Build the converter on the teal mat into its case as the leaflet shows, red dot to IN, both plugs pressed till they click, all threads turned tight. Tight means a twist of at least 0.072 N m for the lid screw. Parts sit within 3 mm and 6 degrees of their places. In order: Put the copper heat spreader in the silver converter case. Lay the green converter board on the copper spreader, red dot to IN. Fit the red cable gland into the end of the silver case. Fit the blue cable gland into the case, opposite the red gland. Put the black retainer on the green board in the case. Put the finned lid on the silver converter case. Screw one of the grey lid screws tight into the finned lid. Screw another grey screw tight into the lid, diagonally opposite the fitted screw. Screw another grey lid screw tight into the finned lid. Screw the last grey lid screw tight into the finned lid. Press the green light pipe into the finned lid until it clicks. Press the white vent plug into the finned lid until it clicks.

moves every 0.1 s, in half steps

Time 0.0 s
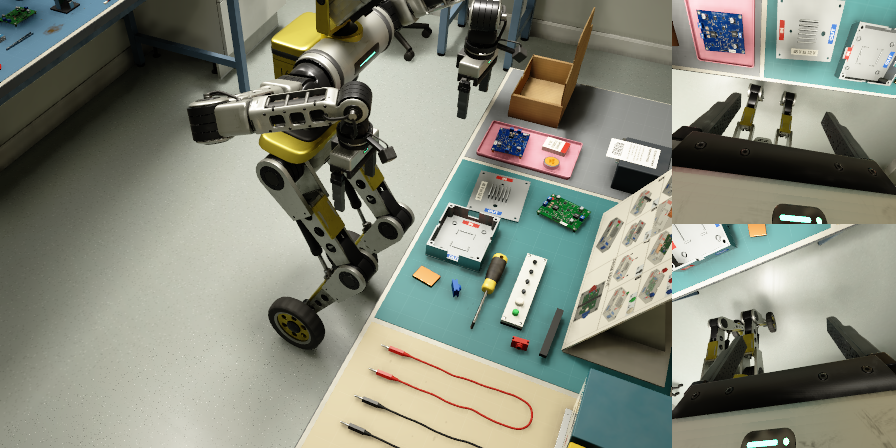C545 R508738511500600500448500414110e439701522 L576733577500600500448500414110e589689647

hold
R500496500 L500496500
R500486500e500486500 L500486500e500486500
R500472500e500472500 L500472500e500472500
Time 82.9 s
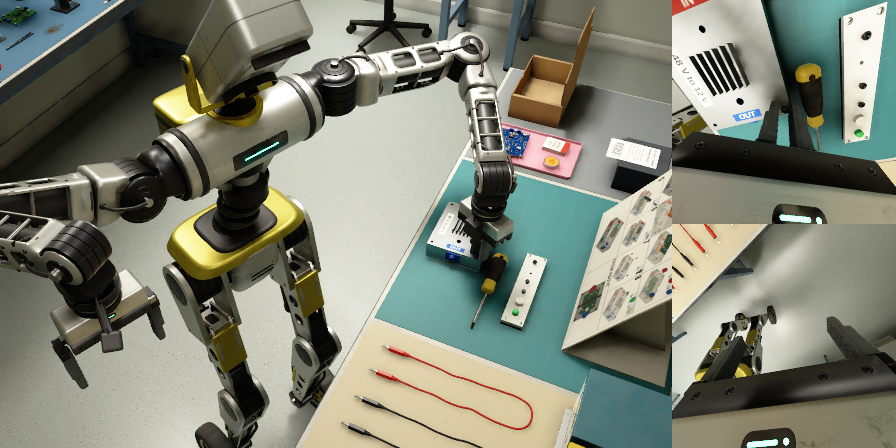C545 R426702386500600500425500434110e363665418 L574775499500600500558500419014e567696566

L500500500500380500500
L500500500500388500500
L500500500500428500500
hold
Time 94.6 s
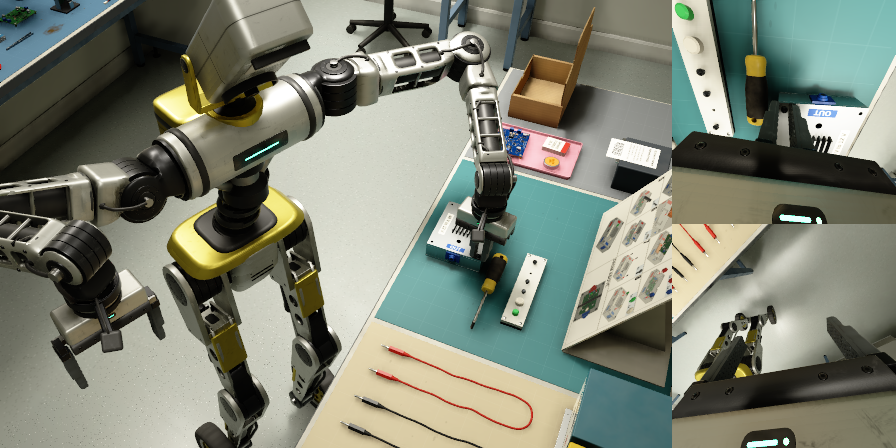C545 R426702386500600500425500434110e363665418 L575776499499600500412499547015e567695566

L500500500500380500500e502496499
L500500500500380500500
L500500500502380499500
L498500501503380501500
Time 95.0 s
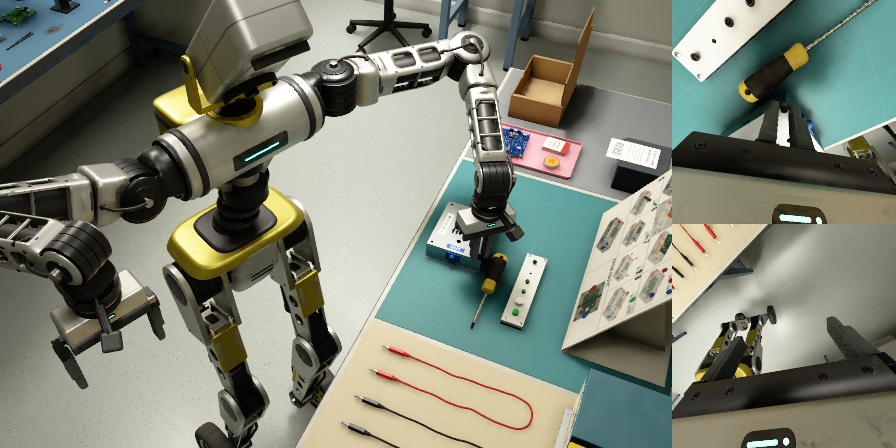C545 R425702386500600500425500434110e363665418 L574776499500600500408500460015e567695566

L500500500500380500500
L502500499500380500500
L500500500500380500500e502494499
L500500500500380500500
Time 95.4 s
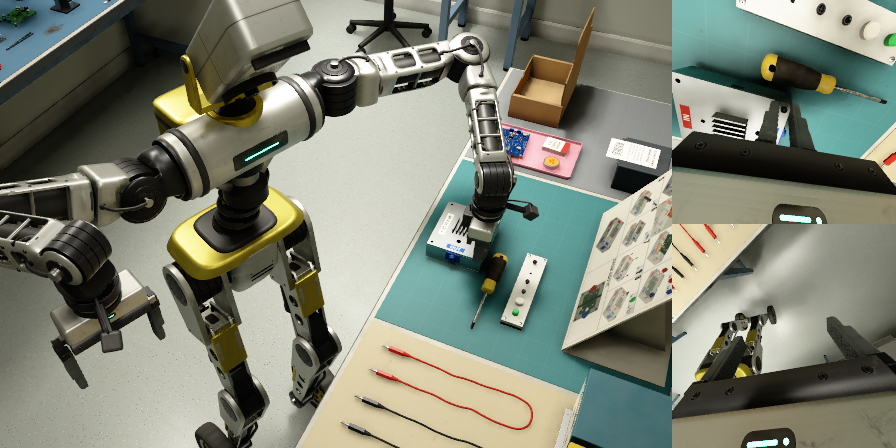C545 R426702386500600500425500434110e363665418 L574776499499600500473500404015e567695566

L499500498500380500500
L500500500500378500500
L500500500500378500500
L500500500500380500500
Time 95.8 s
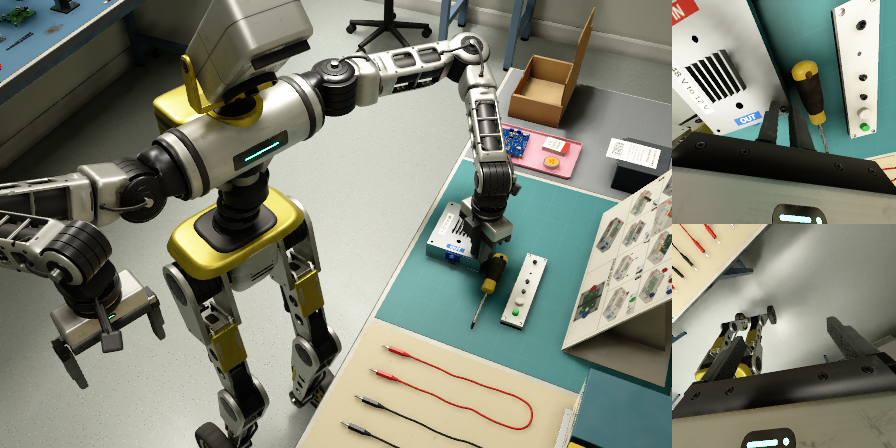C545 R426702386500600500425500434110e363665418 L574776499499600500559500419015e567696566

L500500500500380500500
L501500502500388500500e501498497
L500500500500430500500
L499500498500474500500
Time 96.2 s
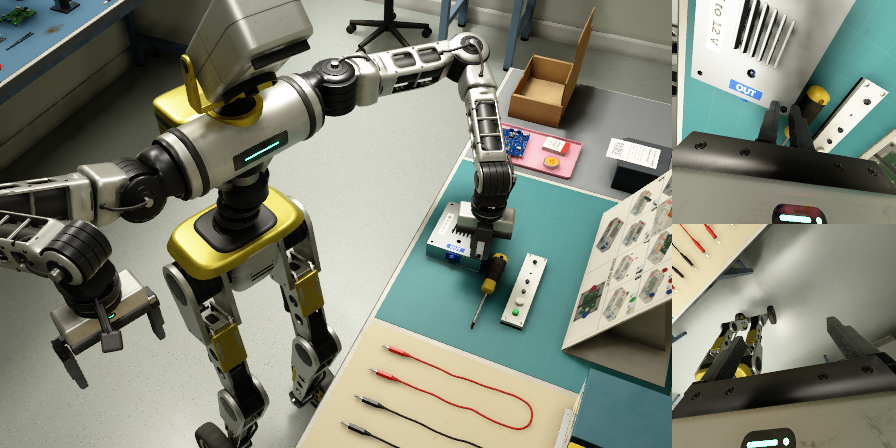C545 R426702386500600500425500434110e363665418 L575776499500600500598500481015e567696566

L500500500
hold
hold
hold
L500500500500502500485
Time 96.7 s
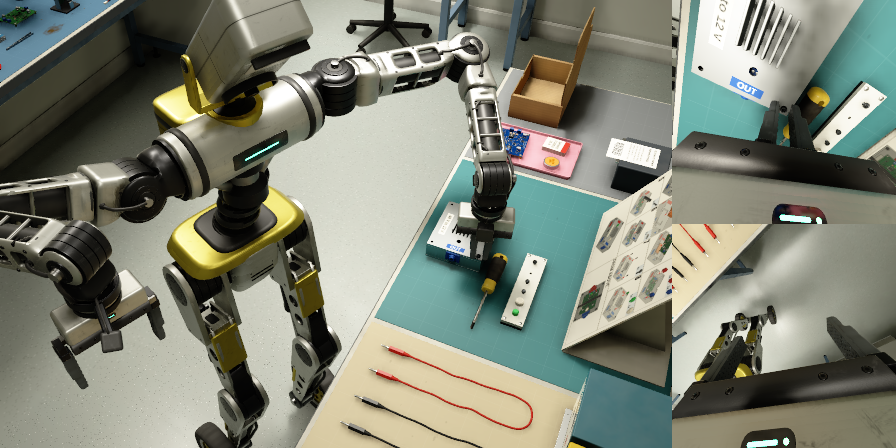C545 R426702386500600500425500434110e363665418 L574776499500600500598500483015e567696566

L500500500500510500500
L500500500500552500500
L500500500500596500500
L500500500500616500500
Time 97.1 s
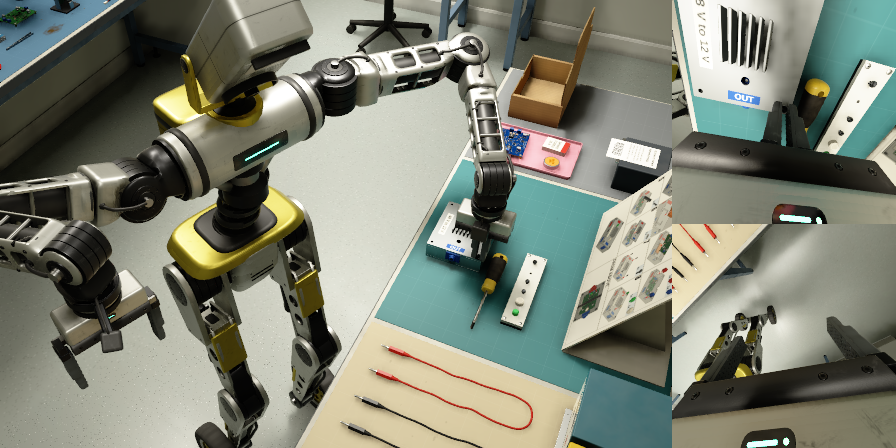C545 R426702386500600500425500434110e363665418 L574776499500600500585500448007e567696566

L500500500500620500500
L500500500500620500500e503494496
L500500500500620500500
L500500500500620500500
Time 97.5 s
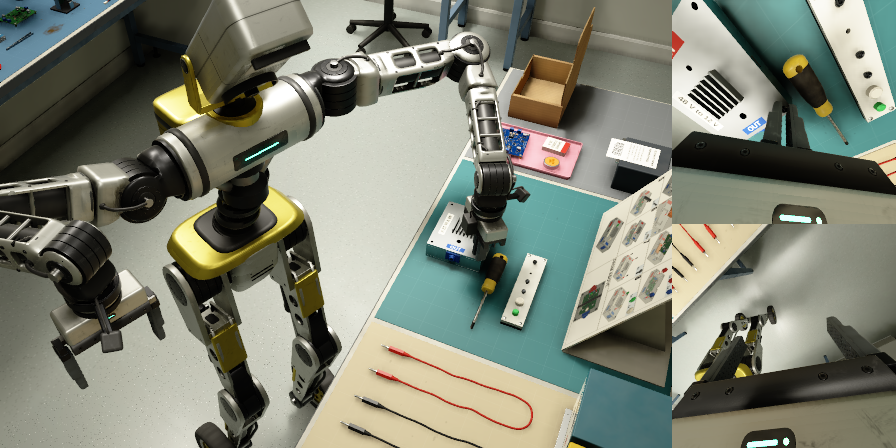C545 R425702386500600500425500434110e363665418 L574776499500600500513500401007e567695566

L500500500498620501500
L500500500498620501500
L500500500500620500500e503494496
L500500500500620500500
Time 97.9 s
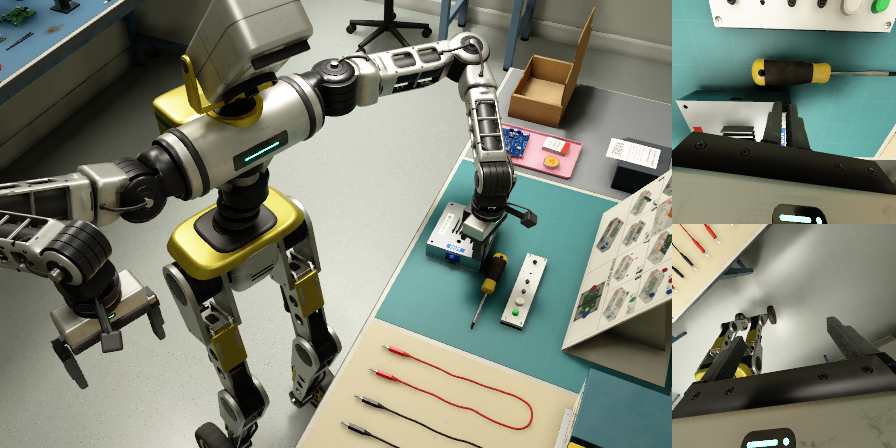C545 R425702386500600500425500434110e363665418 L574776499499600500431500428007e567695566

L500500500500620500500
L500500500500620500500
L500502500500622500500
L500502500498622501500e503494496
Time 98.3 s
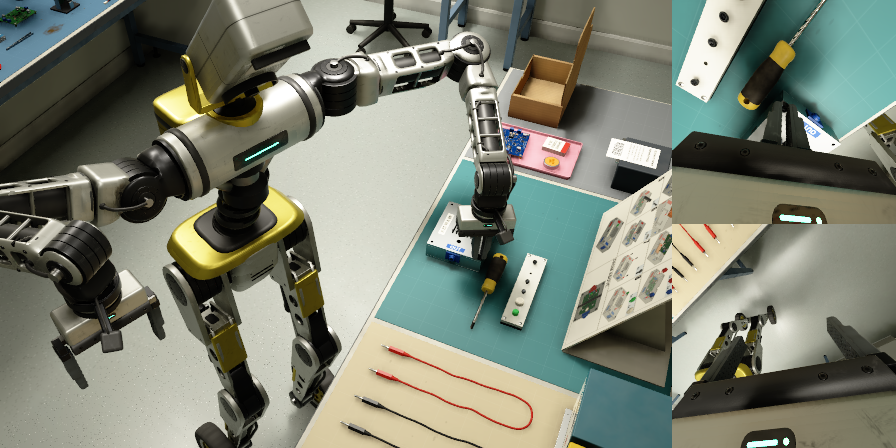C545 R426702386500600500425500434110e363665418 L574776499499600500400499498007e567695566

L500500500498620501500
L500500500500620500500
L500502500499620498500
L500502500497620499500
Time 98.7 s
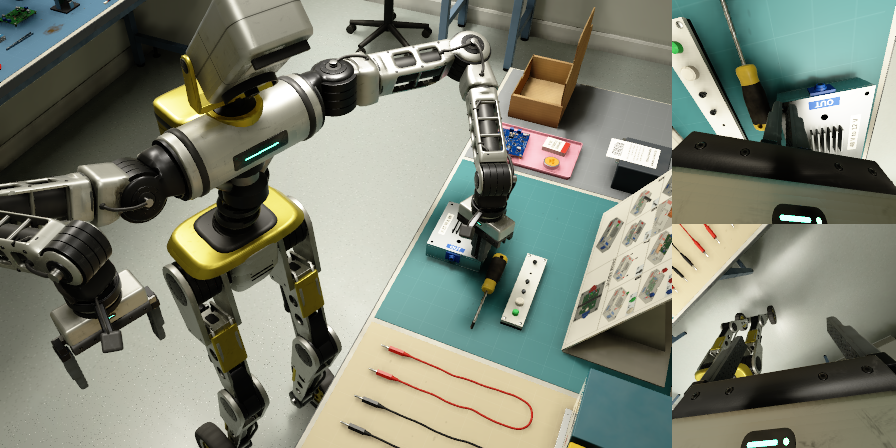C545 R425702386500600500425500434110e363665418 L574776499500600500445500584007e567695566

L500500500498620501500
L500502500500620500500e503494496
L500502500500620500500
L500502500500622500500
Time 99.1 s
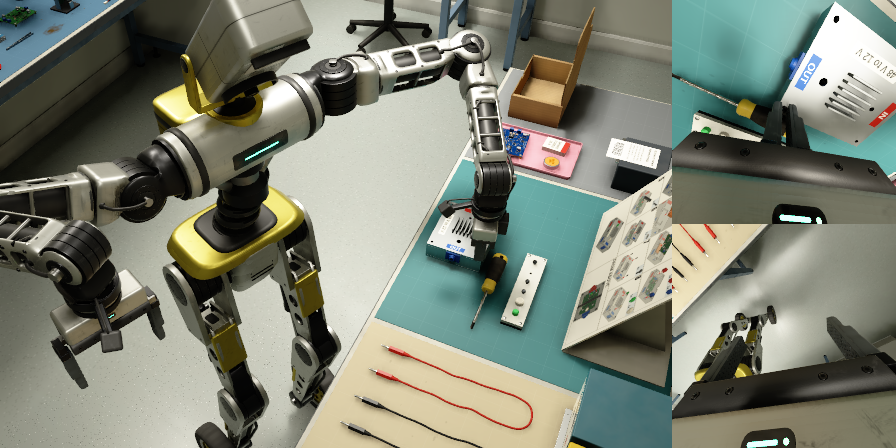C545 R425702386500600500425500434110e363665418 L574776499499600500531500595007e567694566

L500502500500622500500
L500502500498620501500
L500502500498612501500
L500502500500570500500
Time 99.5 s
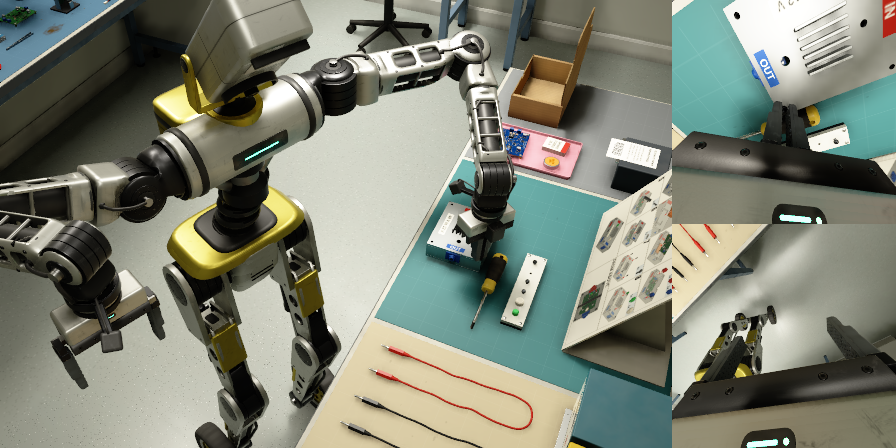C545 R425702386500600500425500434110e363665418 L574776499499600500593501537007e567695566

L500502500500526500500
hold
hold
L500500500500498500510
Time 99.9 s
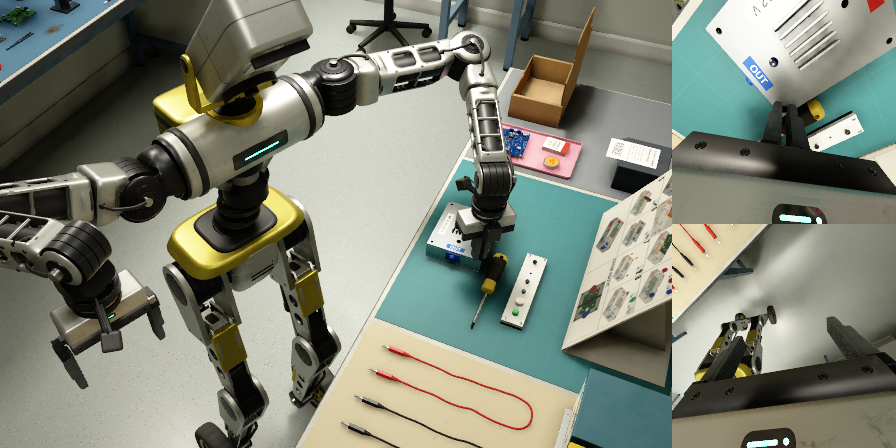C545 R425702386500600500425500434110e363665418 L574776499500600500597500526007e567695566

L500500500500488500508
L500500500500448500500e502494499
L500500500500404500500
L502500499500384500500
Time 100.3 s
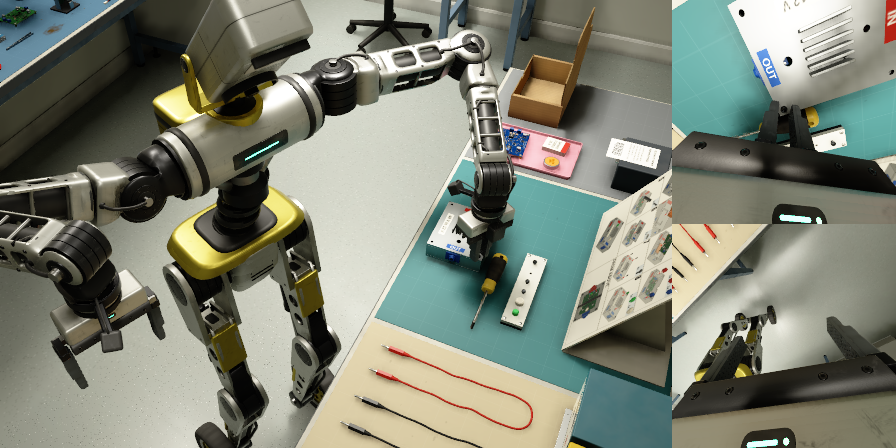C545 R425702386500600500425500434110e363664418 L574776499500600500581500559015e567694565

L500502500500380500500
L500500500500380500500
L498500501500380500500e502496499
L500500500502380499500
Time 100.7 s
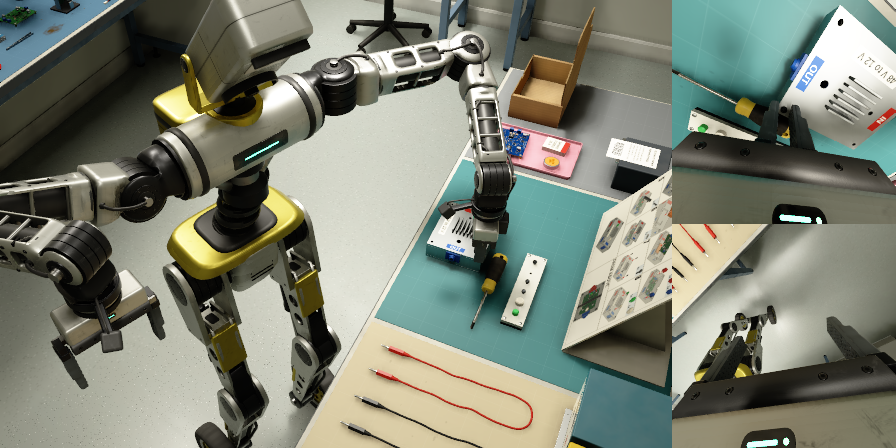C545 R426702386500600500425500434110e363665418 L574776499499600500504500600015e567694566

L501498497500380500500
L500500500500378500500
L501500502500378500500
L500500500501380502500
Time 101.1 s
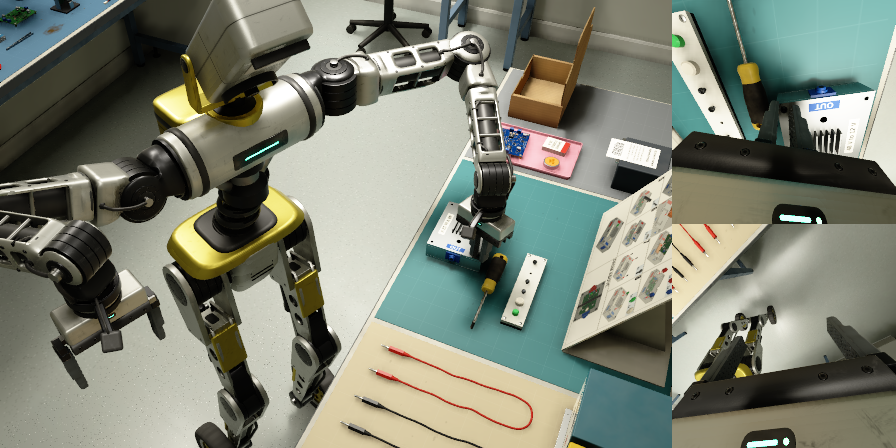C545 R426702386500600500425500434110e363665418 L574776499500600500432500573015e567695566

L500500500501380502500e502498499
L500500500502380499500
L500500500502380499500
L500500500500380500500
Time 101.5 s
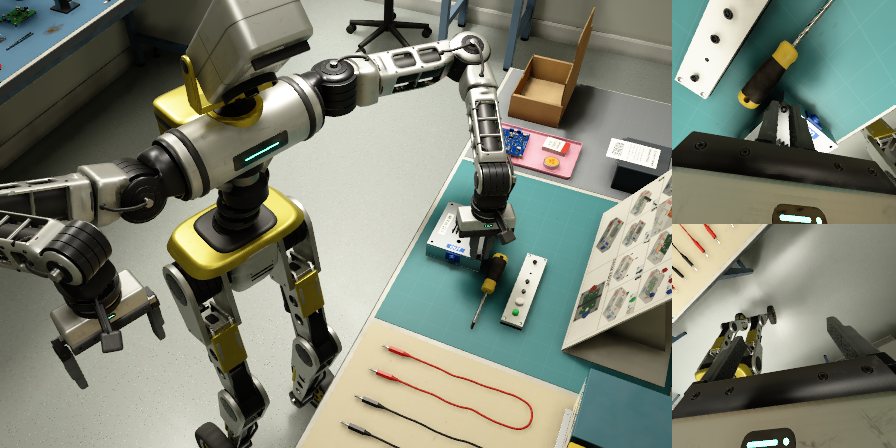C545 R425702386500600500425500434110e363665418 L574776499500600500402500482015e567695566

L500500500500380500500
L500500500500380500500e502494499
L500500500500380500500
L499500498500378500500
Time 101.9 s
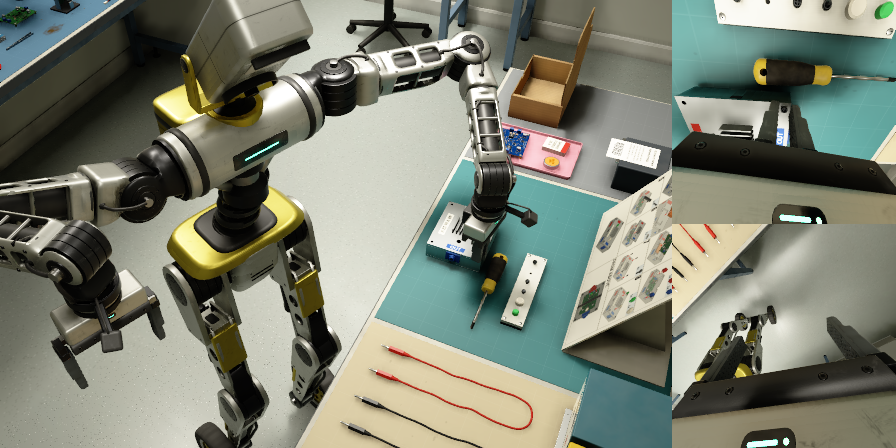C545 R425702386500600500425500434110e363665418 L575776499500600500452500412015e567695566

L500502500500378500500
L500500500500380500500
L500500500500380500500
L500500500500380500500
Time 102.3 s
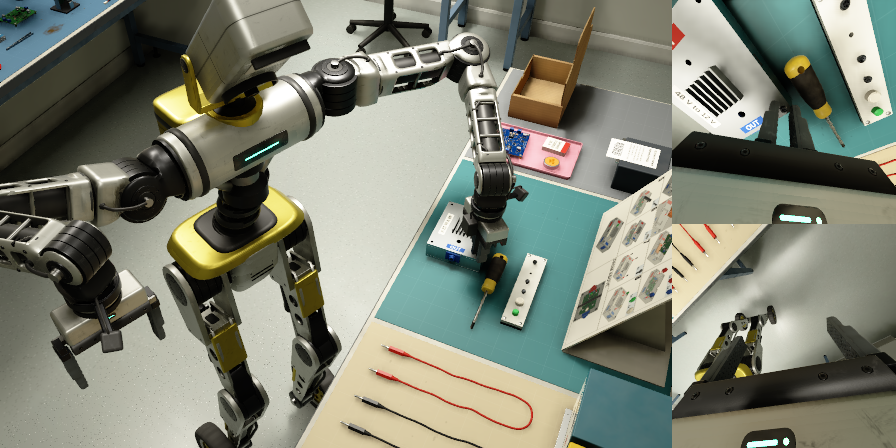C545 R426702386500600500425500434110e363665418 L574776499500600500529500404015e567696566

L501500502500380500500e501494502
L500500500500380500500
L499500498500388500500
L500500500501430502500
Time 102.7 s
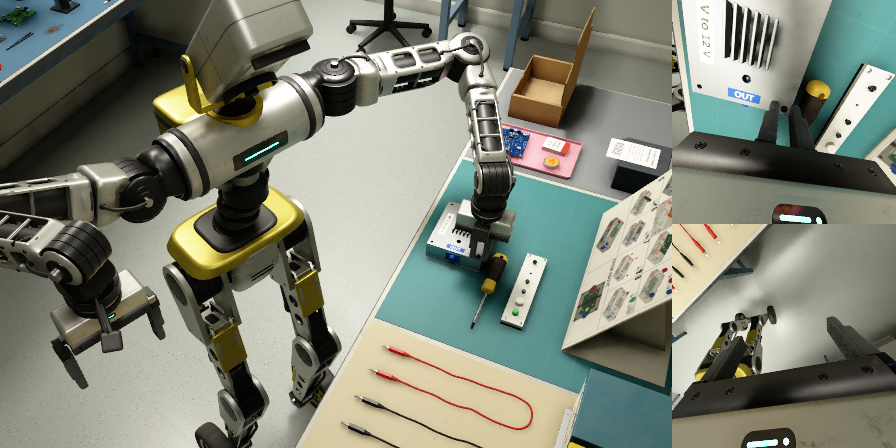C545 R425702386500600500425500434110e363665418 L574776499500600500593500462015e567696566

L501500502500474500500
L500500500
hold
L500500500500500500485
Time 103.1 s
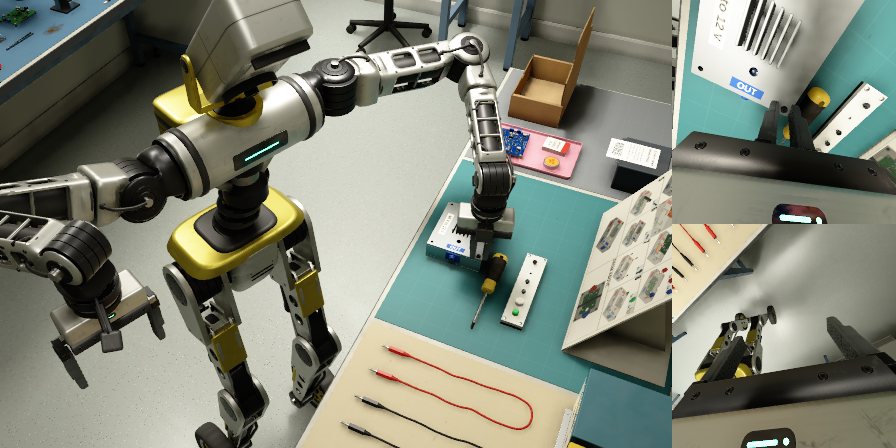C545 R425702386500600500425500434110e363665418 L574776499500600500598500483015e567696566

L500500500500502500500
L500500500500510500500
L500500500500552500500
L500500500500596500500
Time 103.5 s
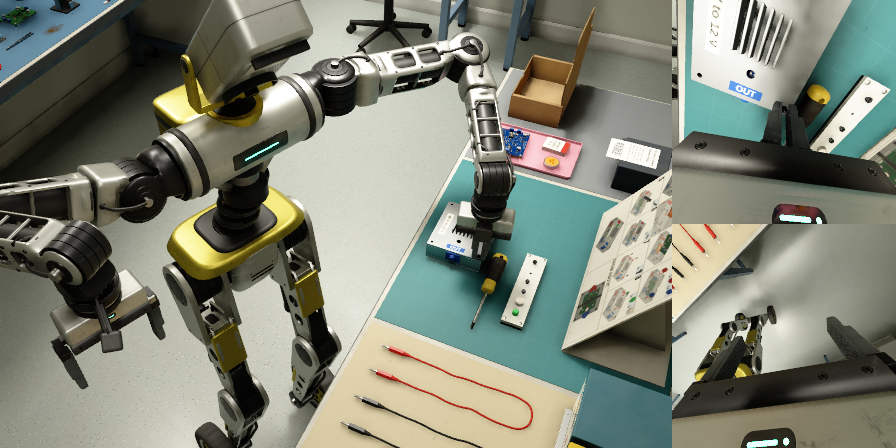C545 R425702386500600500425500434110e363665418 L574776499500600500594500467007e567696566

L500500500500616500500
L500500500500620500500e502494499
L500500500500620500500
L500500500500620500500
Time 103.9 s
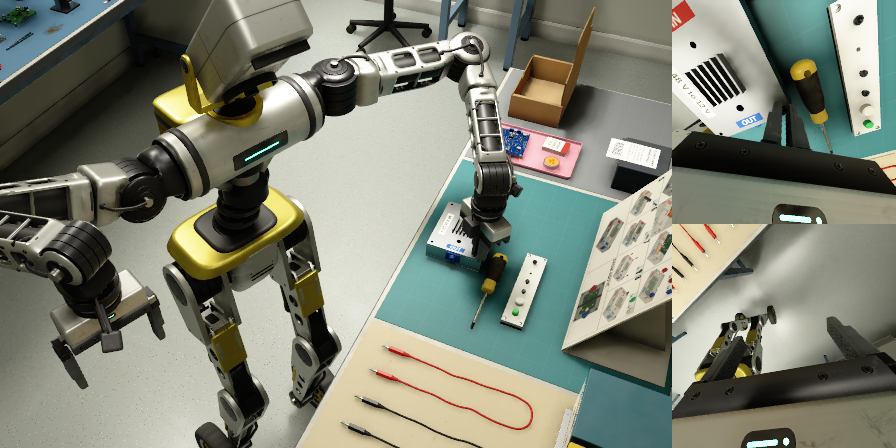C545 R425702386500600500425500434110e363665418 L574776499500600500535500406007e567695566

L500500500500620500500
L500500500500620500500
L500500500498620501500e503492496
L500500500498620501500
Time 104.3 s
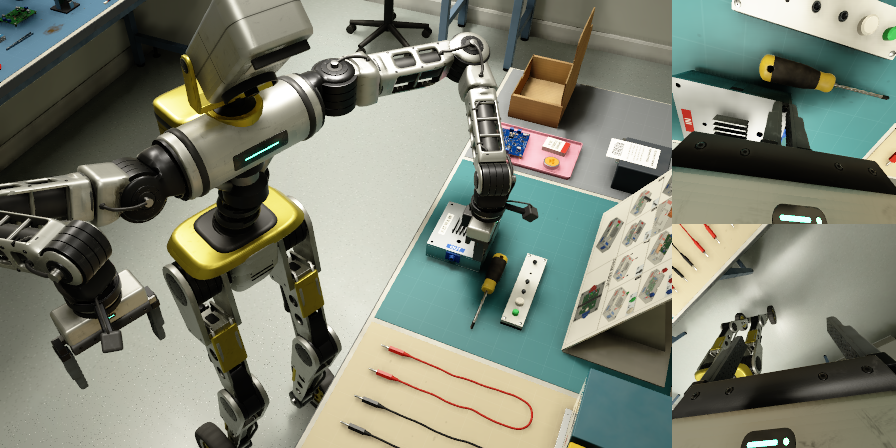C545 R426702386500600500425500434110e363665418 L574776499500600500449500414007e567695566

L500500500500620500500
L500500500500622500500
L500500500500622500500
L500500500500620500500
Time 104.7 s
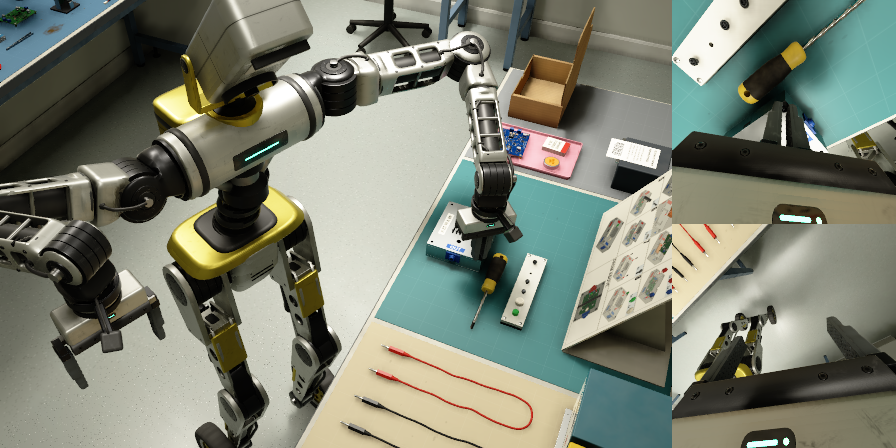C545 R425702386500600500425500434110e363665418 L574776499499600500401499487008e567695566

L500500500500620500500
L500500500500622500500e503494496
L500500500498622501500
L499500498498620501500
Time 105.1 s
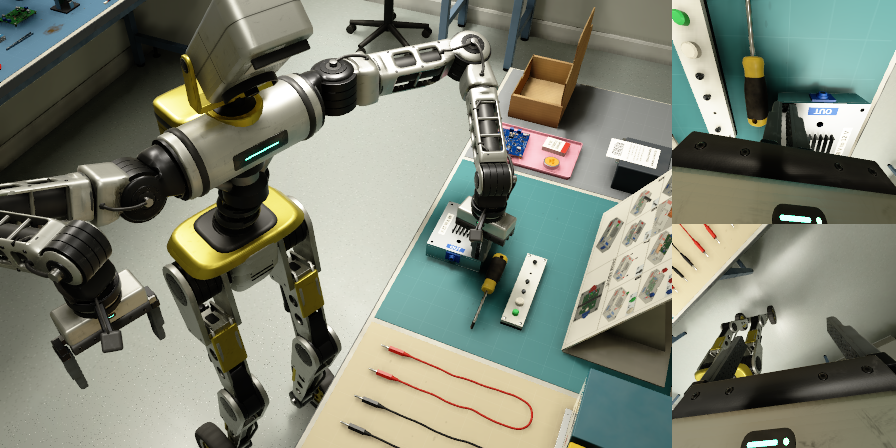C545 R425702386500600500425500434110e363665418 L574776499499600500428499569008e567694566

L500500500499620498500
L500500500499622498500
L500500500500622500500
L500500500500622500500e503494496
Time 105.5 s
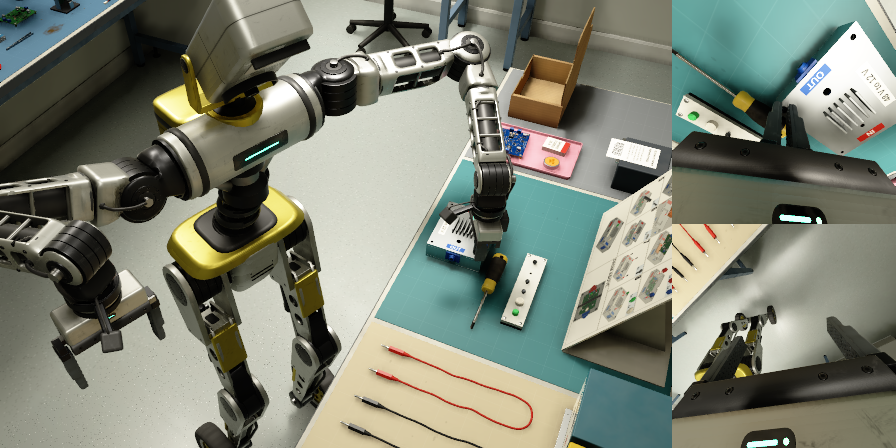C545 R426702386500600500425500434110e363665418 L574776499500600500498500600008e567695566

L502500499498620501500
L500500500498620501500
L500500500500620500500
L500500500500614500500
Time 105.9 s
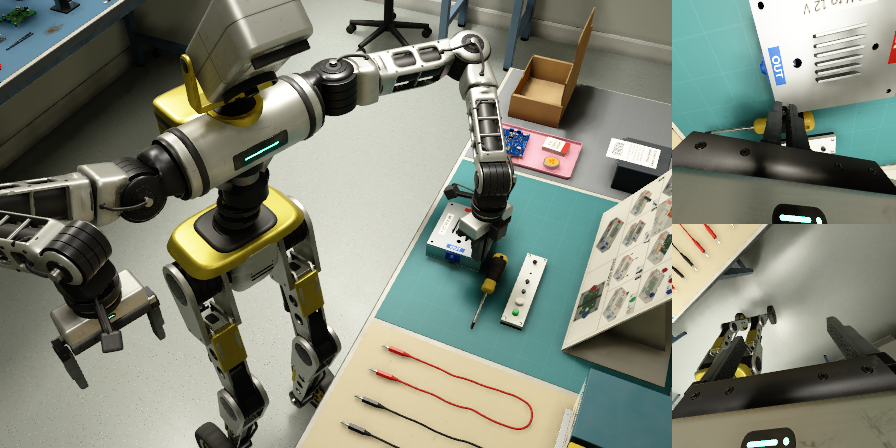C545 R425702386500600500425500434110e363665418 L574776499500600500583500555007e567694566

L500500500500572500500
L500500500500526500500
hold
hold
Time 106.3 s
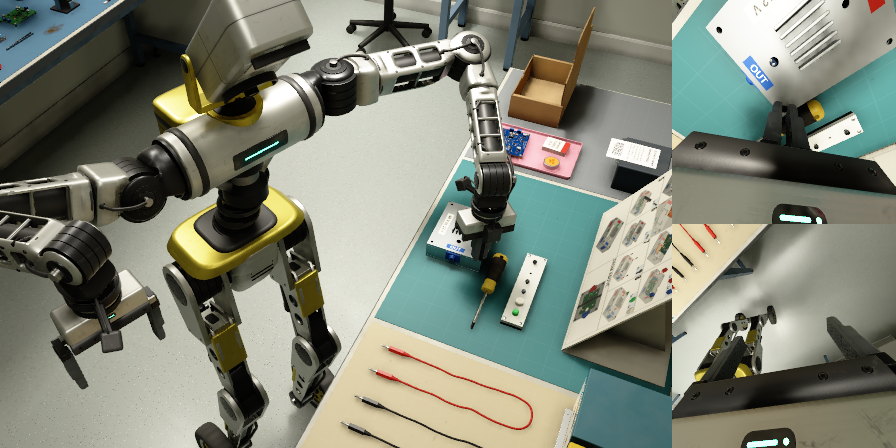C545 R425702386500600500425500434110e363665418 L574776499500600500596500526007e567695566

L500500500500500500510
L500500500500492500508
L500500500500454500500e502496499
L500500500500416500500
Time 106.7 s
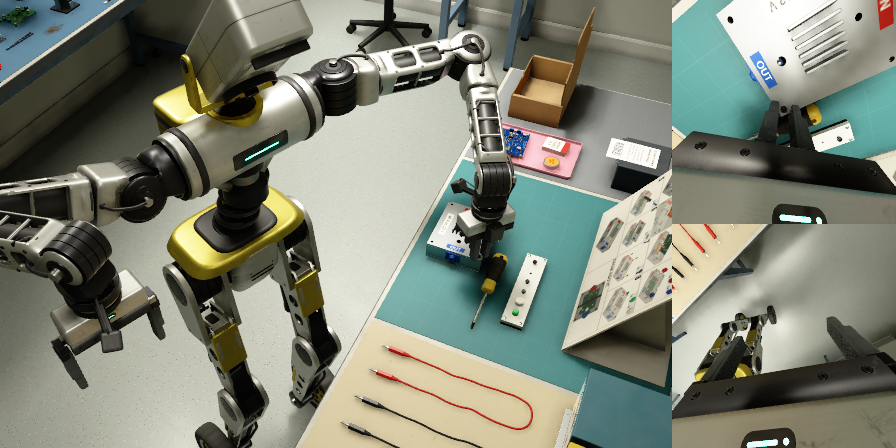C545 R426702386500600500425500434110e363665418 L575776499500600500588500548015e567694565

L500500500500398500500
L498500501500396500500
L500500500500394500500
L500500500500394500500e502496499
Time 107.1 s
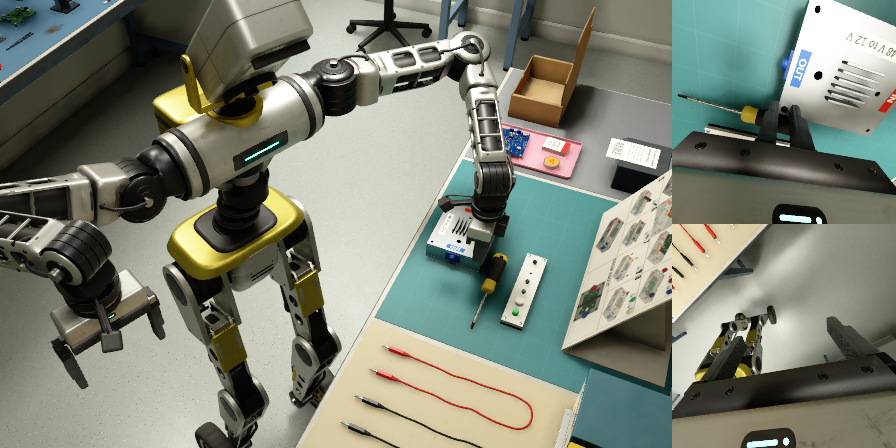C545 R425702386500600500425500434110e363665418 L574776499499600500529500596015e567695566

L500500500500394500500
L500500500500396500500
L500502500501396502500
L502500499502394499500
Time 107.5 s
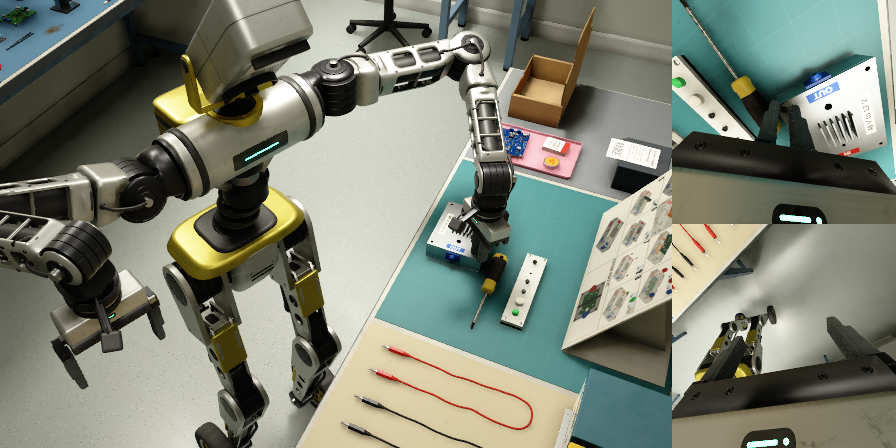C545 R425702386500600500425500434110e363665418 L575776499499600500453500588015e567695566

L500500500502394499500
L500500500500394500500e501496502
L500500500500394500500
L500500500500402500500
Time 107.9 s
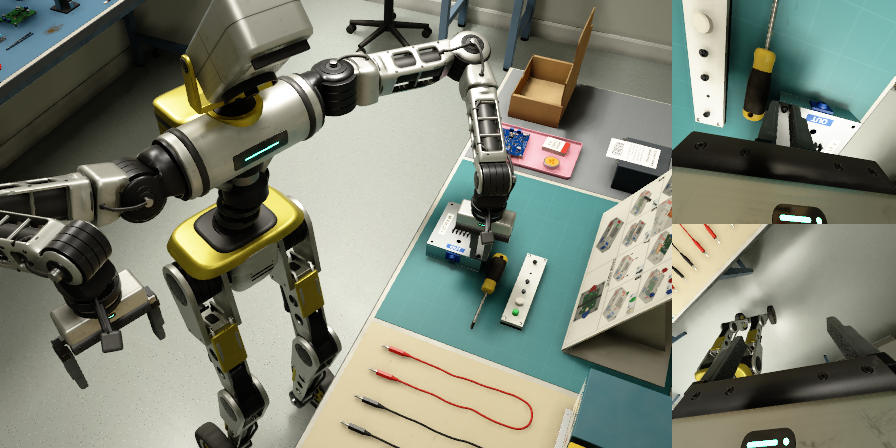C545 R425702386500600500425500434110e363665418 L574776499500600500404500529015e567695566

L500500500500440500500
L500500500500478500500
hold
L500500500
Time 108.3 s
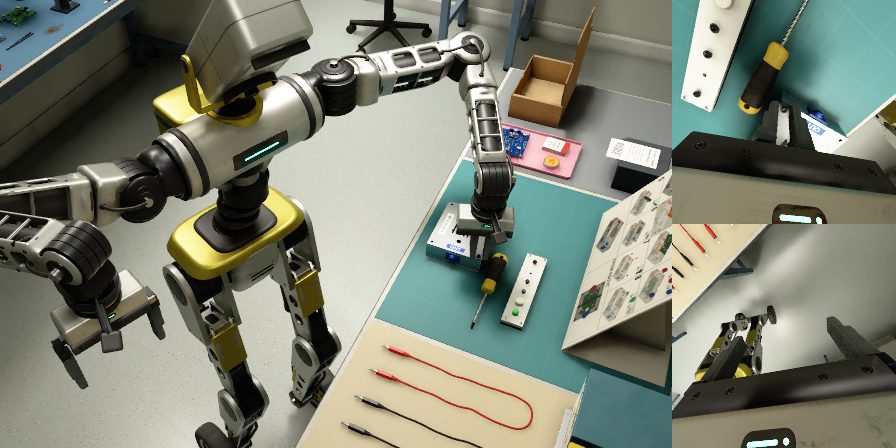C545 R425702386500600500425500434110e363665418 L574776499500600500401500511015e567695566

L500500500500500500485
L500500500500502500500
L500500500500510500500
L500500500500544500500
